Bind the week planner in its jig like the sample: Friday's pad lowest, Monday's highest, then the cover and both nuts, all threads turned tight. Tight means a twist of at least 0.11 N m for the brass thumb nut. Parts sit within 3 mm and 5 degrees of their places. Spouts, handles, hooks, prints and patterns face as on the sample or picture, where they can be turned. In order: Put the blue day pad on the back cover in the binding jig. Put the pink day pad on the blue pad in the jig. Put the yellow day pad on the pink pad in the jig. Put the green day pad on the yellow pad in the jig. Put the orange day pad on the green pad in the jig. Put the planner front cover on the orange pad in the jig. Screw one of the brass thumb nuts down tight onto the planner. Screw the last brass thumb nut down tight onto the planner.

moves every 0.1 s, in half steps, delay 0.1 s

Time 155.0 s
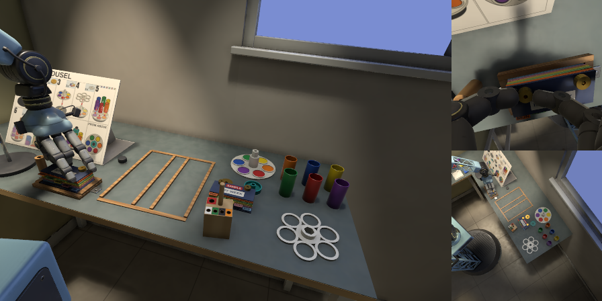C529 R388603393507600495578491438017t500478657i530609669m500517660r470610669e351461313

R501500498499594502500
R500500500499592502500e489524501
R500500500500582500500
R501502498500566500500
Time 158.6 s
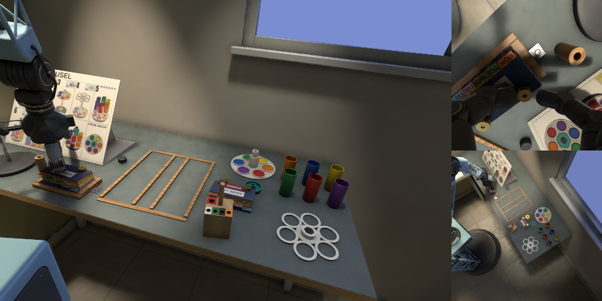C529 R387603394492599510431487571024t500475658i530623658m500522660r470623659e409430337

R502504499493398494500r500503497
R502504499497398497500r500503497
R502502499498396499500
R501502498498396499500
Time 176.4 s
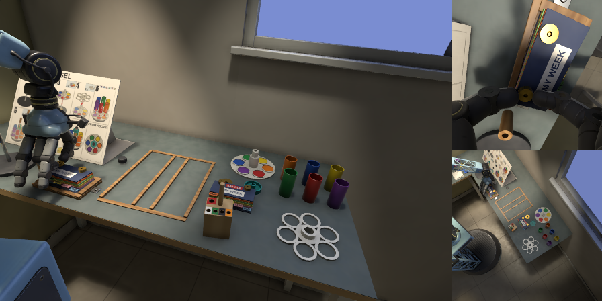C529 R388604393501600491509491401018t500477658i530610668m500518660r470609669e348467313

R502498501500412500500m500502500
R502498499501408498500t500498500m500502500e509478498
R502498501501408498500
R500498500501410498500i500507495m500502500r500508495
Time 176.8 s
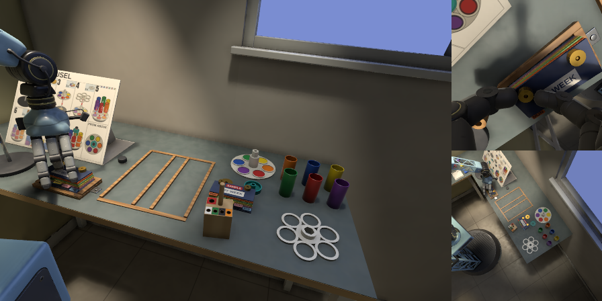C529 R389604393506600493567491427022t500475658i530610668m500520660r470609669e350462313

R502498501500410500500i500509494r500510493e516470501
R502498501500410500500t500501500i500511492r500511492
R500498500501410498500i500508494r500508494
R499496502501410496500i500505495r500506495
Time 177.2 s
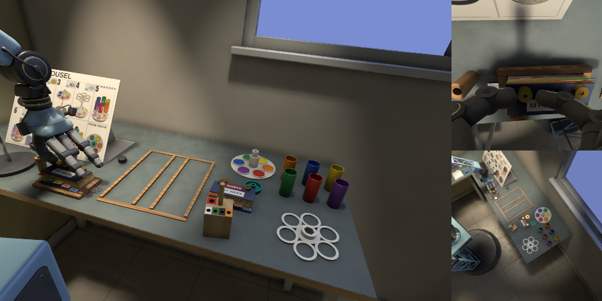C529 R389603393509600498599491485024t500475658i530620661m500522660r470620661e355454314

R500496500503406490500i500503497
R498496499505400485500i500502498r500502498e514468487
R498498499506402487500
R500498500507406492500t500499500r500502498
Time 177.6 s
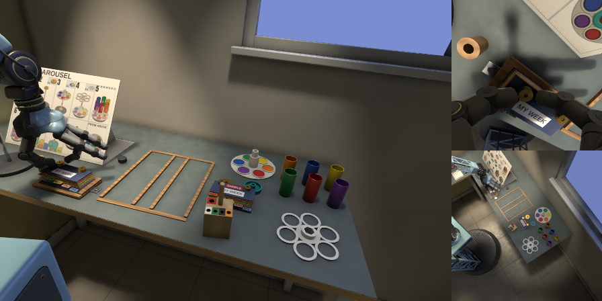C529 R388603393514599508583484554023t500476658i530624657m500522660r470623659e361446313

R503496503506414495500r500503497
R500496500503424497500
R500498500501428498500
R500500500500430500500
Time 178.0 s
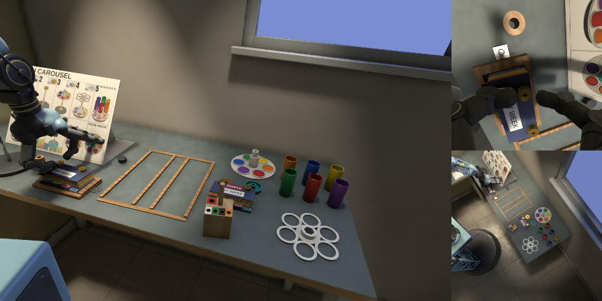C529 R388603394508598519535480591024t500475658i530624657m500522660r470622659e377435320

R502500499499432502500
R502500501499434502500
R502500501496428501500
R500502500492418498500
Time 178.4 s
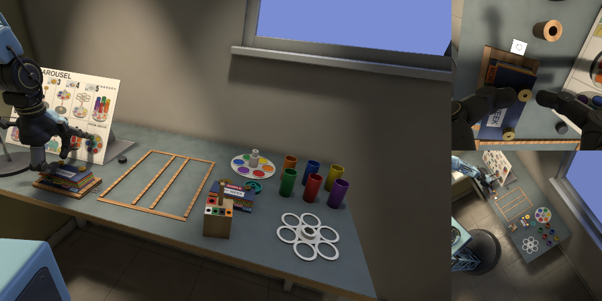C529 R388603393497598519478481596024t500475658i530624657m500522660r470622659e397430330

R500502500489410495500e574500539
R500502500488404492500
R500502500488400492500
R502504499493398494500e557512532
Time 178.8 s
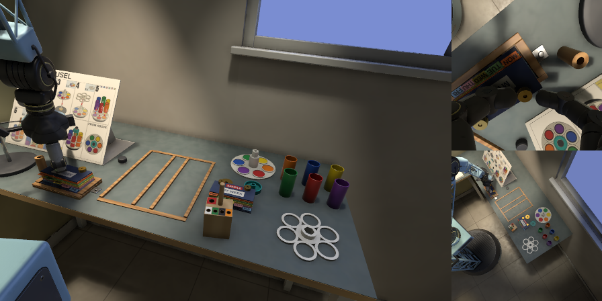C529 R387603393492599509426488566024t500475658i530624657m500522660r470622659e411431338

R502504499497396497500
R501502498498396499500
R502500501498396499500
R502500499500398500500
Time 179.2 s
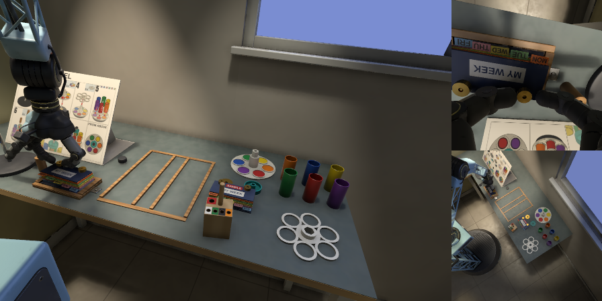C529 R387603393491600500401491494024t500475658i530624657m500522660r470622659e424434344

R499500498500398500500e548516522
R501500498500396500500
R500500500500396500500
R500500500500398500500
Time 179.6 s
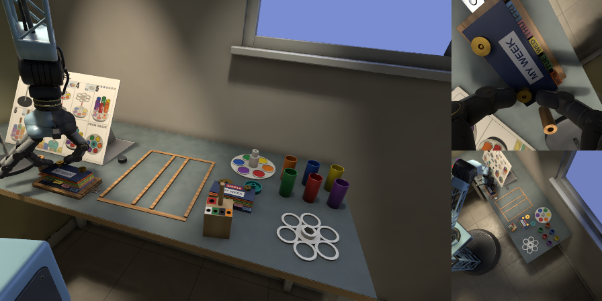C529 R388603393494600494433491426024t500475658i530624657m500522660r470622659e434438349

R501502498501398498500
R500500500501396498500e525520516
R500500500500396500500
R500500500500398500500
